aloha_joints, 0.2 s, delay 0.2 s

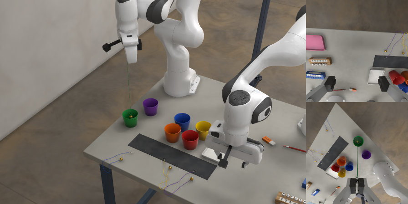R joints -3 -36 -5 147 -3 69 45, 414 -412 1218, 0 0 -100, -77 -64 0, 4. L joints 16 18 5 111 -2 51 21, 636 148 1076, 0 0 -100, 0 -100 0, 80. Camera 1726 478 2197, -68 -41 -61, -49 87 -3
[0.274, 0.312, 0.084, 1.939, -0.033, 0.892, 0.374, 1.00, -0.047, -0.627, -0.087, 2.569, -0.053, 1.199, 0.782, 0.05]

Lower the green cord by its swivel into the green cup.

[0.274, 0.312, 0.084, 1.939, -0.033, 0.892, 0.374, 1.00, -0.071, -0.602, -0.096, 2.673, -0.062, 1.071, 0.802, 0.00]
